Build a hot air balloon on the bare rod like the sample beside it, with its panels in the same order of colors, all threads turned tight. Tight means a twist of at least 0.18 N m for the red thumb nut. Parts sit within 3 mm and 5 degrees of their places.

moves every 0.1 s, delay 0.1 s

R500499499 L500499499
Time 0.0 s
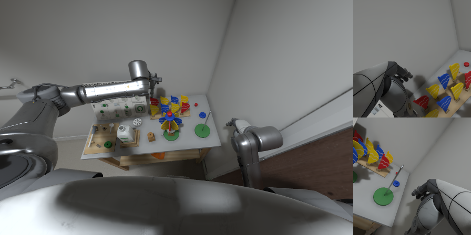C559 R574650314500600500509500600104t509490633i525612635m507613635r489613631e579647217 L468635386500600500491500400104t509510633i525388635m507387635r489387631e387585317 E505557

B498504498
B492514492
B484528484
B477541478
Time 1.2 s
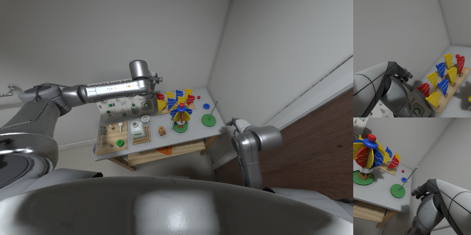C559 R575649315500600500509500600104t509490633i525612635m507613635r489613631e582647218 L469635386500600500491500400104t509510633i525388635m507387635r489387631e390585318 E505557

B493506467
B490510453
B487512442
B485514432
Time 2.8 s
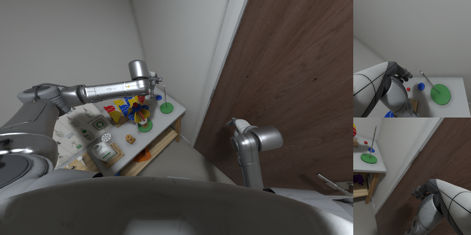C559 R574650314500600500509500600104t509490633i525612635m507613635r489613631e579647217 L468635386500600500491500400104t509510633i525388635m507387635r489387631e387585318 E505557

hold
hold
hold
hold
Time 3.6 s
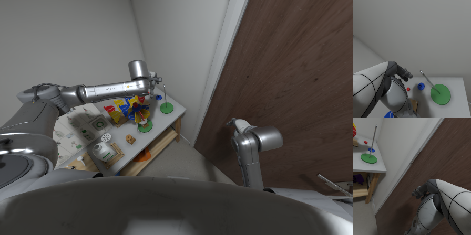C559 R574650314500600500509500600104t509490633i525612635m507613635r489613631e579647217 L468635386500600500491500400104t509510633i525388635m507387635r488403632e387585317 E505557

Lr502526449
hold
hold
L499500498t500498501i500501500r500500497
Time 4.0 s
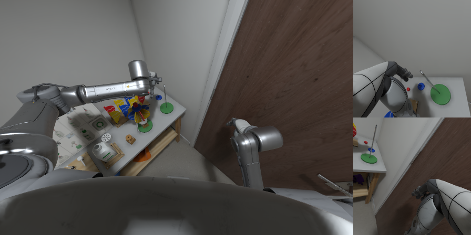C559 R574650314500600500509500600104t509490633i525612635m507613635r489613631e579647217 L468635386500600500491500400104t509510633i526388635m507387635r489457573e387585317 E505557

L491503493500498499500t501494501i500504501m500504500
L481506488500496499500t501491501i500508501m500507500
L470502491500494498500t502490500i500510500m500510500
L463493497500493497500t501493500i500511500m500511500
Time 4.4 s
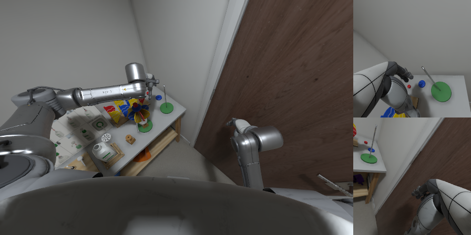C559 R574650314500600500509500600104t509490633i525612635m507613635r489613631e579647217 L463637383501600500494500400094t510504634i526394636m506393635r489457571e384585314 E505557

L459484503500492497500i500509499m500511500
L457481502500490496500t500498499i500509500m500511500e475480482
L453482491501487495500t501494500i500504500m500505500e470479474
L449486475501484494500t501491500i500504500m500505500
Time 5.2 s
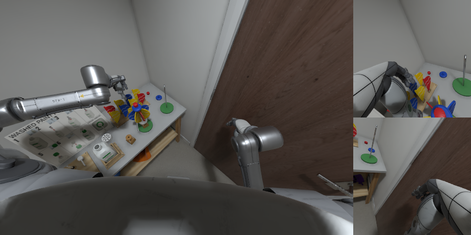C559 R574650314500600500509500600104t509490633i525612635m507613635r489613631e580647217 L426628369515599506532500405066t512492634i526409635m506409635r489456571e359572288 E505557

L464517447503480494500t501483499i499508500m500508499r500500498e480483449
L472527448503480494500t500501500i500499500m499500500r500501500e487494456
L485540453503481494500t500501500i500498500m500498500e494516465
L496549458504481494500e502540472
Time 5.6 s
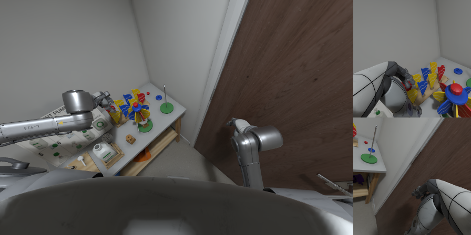C559 R574650314500600500509500600104t509490633i525612635m507613635r489613631e580647217 L412636349522596516557500418057t513485634i525412636m506412635r489457570e349566267 E505557

L506556465504482495500r500500501e510560476
L513561471504483496500e518571478
L515563476504484497500e525572479
L515563478504486497500e527563479
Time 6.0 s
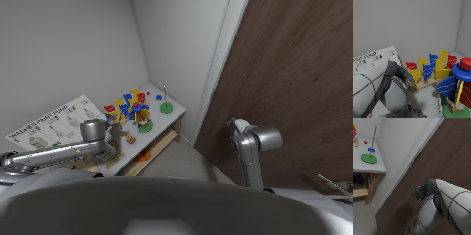C559 R574650314500600500509500600104t509490633i525612635m507613635r489613631e580647218 L414660336524593527576500435063t512489634i525410635m507409635r489457571e352587256 E505557

L511559483504489498500e526550482
L507553489503492499500e523538487
L503541495501496499500e517525493
L501530498e511516497
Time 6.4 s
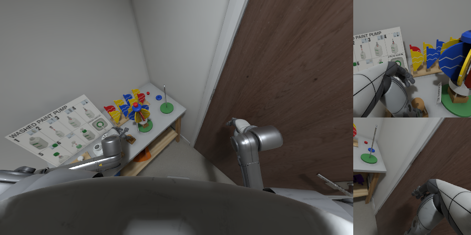C559 R574650314500600500509500600104t509490633i525612635m507613635r489613631e579647218 L417681331522591534584500446063t512489634i525410635m507409635r489457572e362609249 E505557

L500515500e505507500
L500505499
L501499499
hold
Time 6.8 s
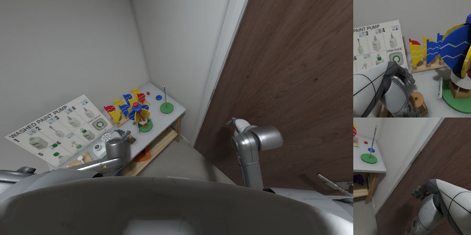C559 R574650314500600500509500600104t509490633i525612635m507613635r489613631e580647218 L417689331522591534584500446063t512489634i525410635m507409635r489457572e365613248 E505557

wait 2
L501498499
hold
L501498499
hold
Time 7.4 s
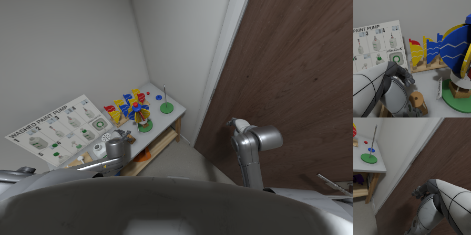C559 R574650314500600500509500600104t509490633i525612635m507613635r489613631e579647218 L417689331522591534584500446063t512489634i525410635m507409635r489457572e365613248 E505557

hold
L500508500
L500518500
L500525500500499501500
L500526500e510512501
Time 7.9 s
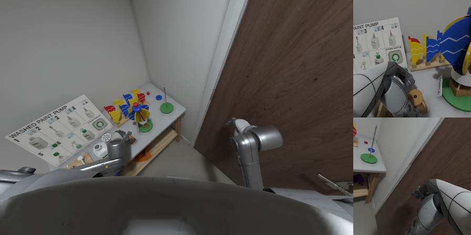C559 R574650314500600500509500600104t509490633i525612635m507613635r489613631e579647218 L417694331522591534584500446063t512489634i525410635m507409635r489457572e367614247 E505557

L501525500e510511502
L500524499e509510501
L500522498e509510500
L500518499e507508501
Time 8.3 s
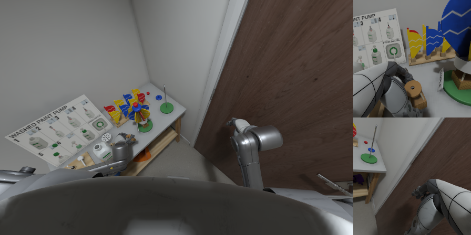C559 R574650314500600500509500600104t509490633i525612635m507613635r489613631e579647218 L417704331521592534585500447063t512489634i525410635m507409635r489457572e371619248 E505557

L501510499e505505501
L501503499e502501500
hold
hold
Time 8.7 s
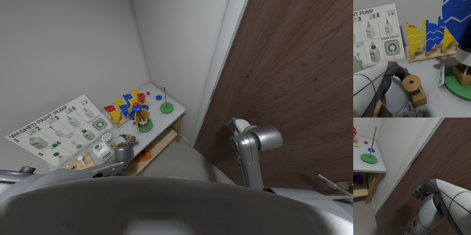C559 R574650314500600500509500600104t509490633i525612635m507613635r489613631e579647218 L417708331521591534585500447063t512489634i525410635m507409635r489457572e373621248 E505557

Lt500499500i500502500m500502500
Lt501496500i500505500m500505500
hold
Lt501496500i500505500m500505500
Lt501496500i500505500m500505500
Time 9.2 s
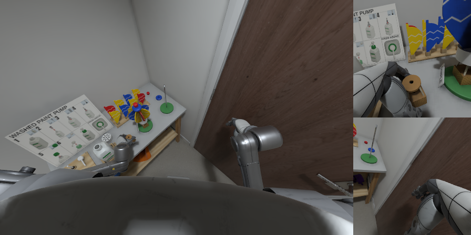C559 R574650314500600500509500600104t509490633i525612635m507613635r489613631e579647218 L417708331521592534585500447056t513486634i525414635m507413635r489457572e373621248 E505557

Lt501496500i500505500m500505500
Lt501496500i500505500m500505500
Lt501496500i500505500m500505500
Lt501496500i500505500m500505500
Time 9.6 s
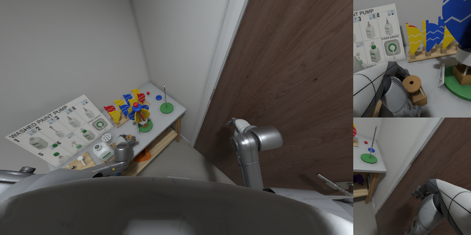C559 R574650314500600500509500600104t509490633i525612635m507613635r489613631e579647218 L417708331521592534585500447046t513482634i525419636m507419635r489457572e373621248 E505557

Lt500500499i500501500m501500500
Lt501491499i500503499m500503499r500500499
Lt501483497i499507498m500506498r500500497
Lt502477496i499510498m499510497
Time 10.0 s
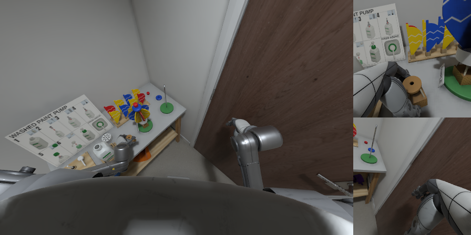C559 R574650314500600500509500600104t509490633i525612635m507613635r489613631e579647218 L417708331521592534585500447044t513481634i526421636m507421635r489457571e373621248 E505557

Lt502479496r500500497
L501498499t502478495i499512498m499511497r500500497
L501497499t502479495r500500497
L500494499t502479495m500511497r500500497
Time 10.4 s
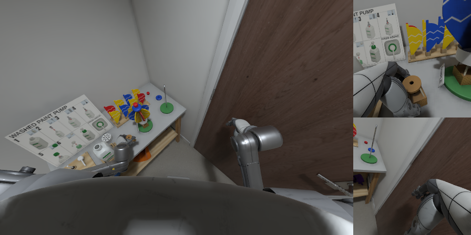C559 R574650314500600500509500600104t509490633i525612635m507613635r489613631e579647218 L417708331521592534585500447041t514479634i526422635m506422635r489457568e373621248 E505557

L500488499t501478495r500499497
L500479500t501478495r500499497
L500466502t501478495r500499497e487486502
L499454504501499500500t501478495e483481505
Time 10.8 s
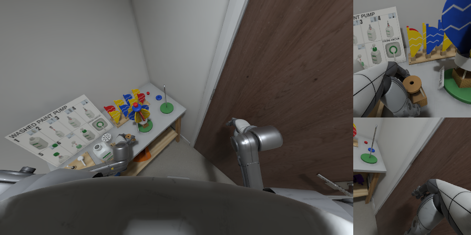C559 R574650314500600500509500600104t509490633i525612635m507613635r489613631e579647218 L417705331521592534585500447041t514479634i526422636m507422635r489456564e371620247 E505557

L498443509t501478495r500499498e480476509
L497436514500499500500t501478495e481474513
L496432518t501478495r500498499e481471517
L495431520500499500500t501478495e483471519
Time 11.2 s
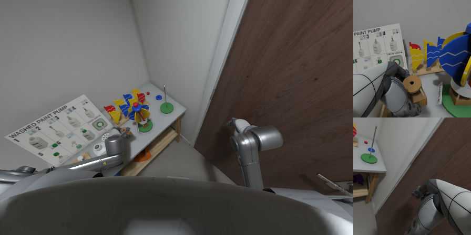C559 R574650314500600500509500600104t509490633i525612635m507613635r489613631e579647218 L416685334521591535585501448041t514479634i526422636m507422635r489455561e364610251 E505557

L495432521500498500500t501478495r500499499e485471522
L496433523t501478495e488472525
L499434526500499500500t501478495e493475529
L503437530500498500500t501478495e498480535
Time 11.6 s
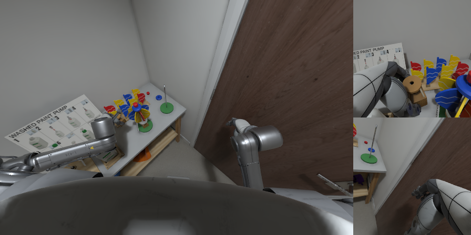C559 R574650314500600500509500600104t509490633i525612635m507613635r489613631e580647218 L414655344520591535587500450040t514479634i526422636m507422635r489454560e358598259 E505557

L511441536t501478495e506488543
L518448542500498501500t501478495e515495552
L526458548t501478495e525503559
L533468552500498501500t501478495e534508562
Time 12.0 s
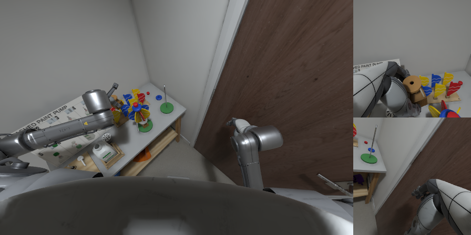C559 R574650314500600500509500600104t509490633i525612635m507613635r489613631e580647218 L418631358520591536588500452040t514479634i526422636m507422635r489454560e360593276 E505557

L539479553t501478495e542510562
L543486553501498500500t501478495e546508558
L545494552t501478495e549507553
L547497551501498500500t501478495e552504549
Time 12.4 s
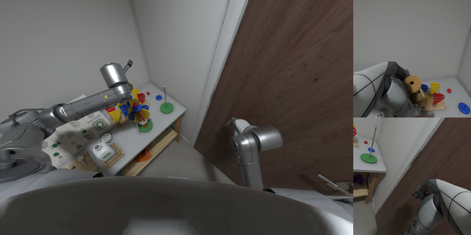C559 R574650314500600500509500600104t509490633i525612635m507613635r489613631e579647217 L432622380518592535589500454040t514479634i526422636m507422635r489454560e376596300 E505557

L550499548t501478495e555501546
L553499545501499500500t501478495e557498542
L555499537501499500500t501478495e557497536
L557500526t501478495e556498529
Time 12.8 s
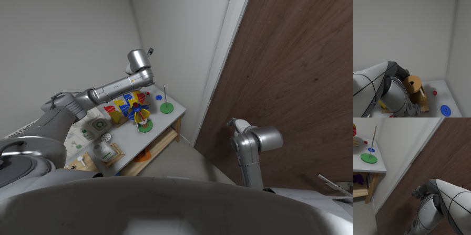C559 R574650314500600500509500600104t509490633i525612635m507613635r489613631e579647217 L452621400517592535590500456040t514479634i526422636m507422635r489454560e398596319 E505557

L555505512502499500500t501478495e551502520
L550511501t501478495e544506512
L537521496501499500500t501478495e532510504
L522529496t501478495
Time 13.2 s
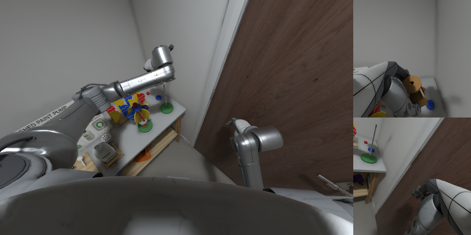C559 R574650314500600500509500600104t509490633i525612635m507613635r489613631e579647216 L475623406516592536590501457040t514479634i526422636m507422635r489454560e419596327 E505557

L509531498t501478495
L502527499t501478495
L499515499t501478495
L498505498t501478495
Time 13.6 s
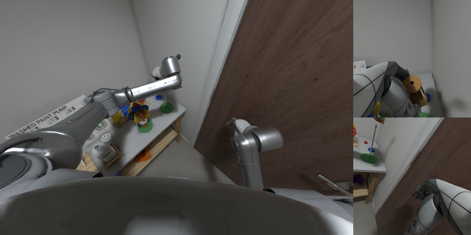C559 R574650314500600500509500600104t509490633i525612635m507613635r489613631e579647217 L481635406516592537591501458040t514479634i526422636m507422635r489454560e425601326 E505557

Lt501478495
Lt501478495
L500499499t501478495
Lt501478495
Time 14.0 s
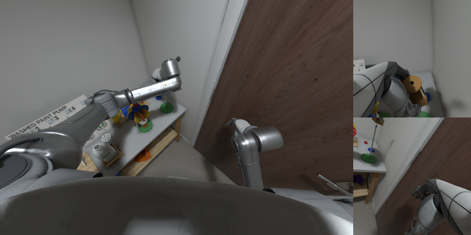C559 R574650314500600500509500600104t509490633i525612635m507613635r489613631e579647217 L481636406516592537591501458040t514479634i526422636m507422635r489454560e424602325 E505557

L499500499t501478495
L498502499t501478495
L497504499t501478495
L498505499501499499500t501478495
L499504499t501478495
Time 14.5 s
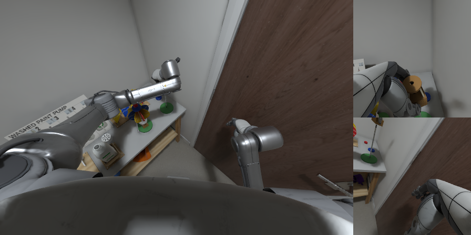C559 R574650314500600500509500600104t509490633i525612635m507613635r489613631e579647217 L480638406516592537591501458040t514479634i526422636m507422635r489454560e424602325 E505557

L500504499500500500500t501478495
L500504499t501478495
L500505498t501478495
L499505498t501478495
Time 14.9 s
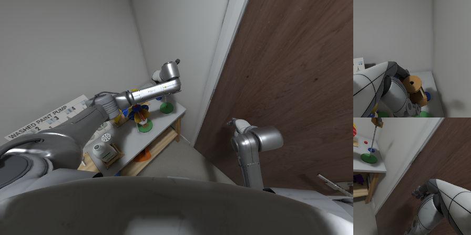C559 R574650314500600500509500600104t509490633i525612635m507613635r489613631e579647217 L480640406516591537591501458040t514479634i526422636m507422635r489454560e425603324 E505557

L499505499t501478495
L499505499t501478495e500499501
L500505499t501478495
L500504499t501478495
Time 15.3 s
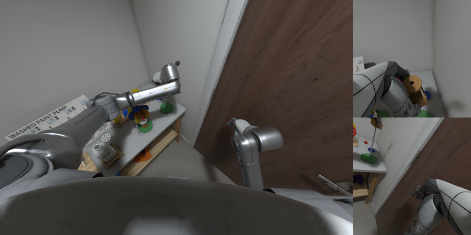C559 R574650314500600500509500600104t509490633i525612635m507613635r489613631e579647217 L480642406516591537591501458040t514479634i526422636m507422635r489454560e425604324 E505557

L500505498t501478495
L499505498t501478495
L500499499t501478495
Lt501478495
